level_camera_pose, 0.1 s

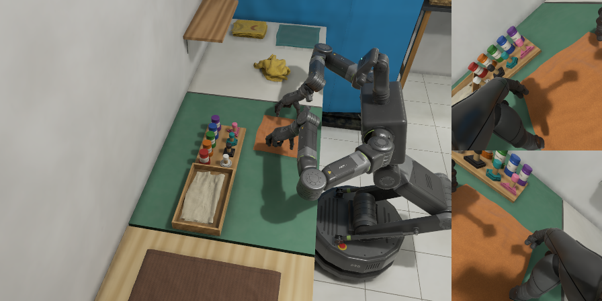R 293 1280 1516, -1 100 -5, -98 0 22, 85, tips 15 -3 124, 24 97 125, 6 97 125, -10 40 66, -22 39 60. L 236 1280 1306, 1 100 5, 95 0 -30, 85, tips 15 3 124, 23 -96 126, 7 -97 125, -10 -40 66, -21 -39 60. Base. Camera 1327, -1 71 71, 100 1 0
R573820629499600495402500522085t500500500i500500500m500500500r500500500l500500500 L559820577501600505595500470085t500500500i500500500m500500500r500500500l500500500 B500500500

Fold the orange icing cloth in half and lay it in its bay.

R573824629499600495402500522085 L559824577502600505595500470085
